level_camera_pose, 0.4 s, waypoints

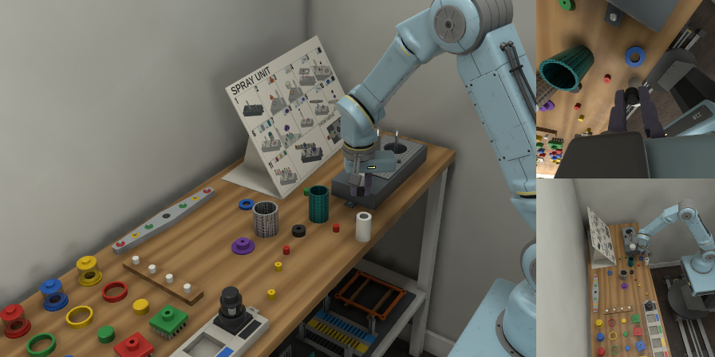R 161 710 1074, -1 100 1, 100 1 2, 16. Base. Camera 807, -2 53 85, 100 4 0
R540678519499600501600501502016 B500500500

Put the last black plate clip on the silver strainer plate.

R561671549500600502600500501000
